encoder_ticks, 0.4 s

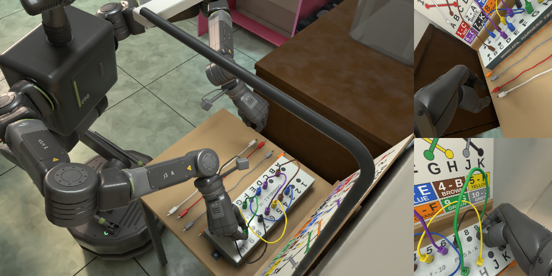R joints 111 28 -117 90 51 -77 153, 669 -190 69, 50 19 -85, 36 -93 1, 0, tips 15 37 124, 16 57 126, 6 45 62, -10 43 56, -22 41 51. L joints 112 36 -104 104 58 -69 55, 582 136 100, 8 25 -97, -96 29 0, 8, tips 15 -30 124, 16 -63 125, 6 -43 74, -10 -40 66, -21 -39 60. Torso joints 176. Base. Camera 714 -543 900, -24 57 -79, 92 39 0
3306,2368,719,3070,2625,1174,3787,0,15,37,124,16,57,126,6,45,62,-10,43,56,-22,41,51,3319,2452,863,3227,2711,1262,2672,8,15,-30,124,16,-63,125,6,-43,74,-10,-40,66,-21,-39,60,176,0,0,2048

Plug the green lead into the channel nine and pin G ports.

3296,2361,718,3062,2625,1175,3789,0,18,64,112,22,29,112,6,45,63,-10,43,56,-22,41,51,3319,2451,864,3223,2714,1263,2669,9,15,-30,124,15,-63,125,6,-43,74,-10,-40,66,-21,-39,60,175,0,0,2048
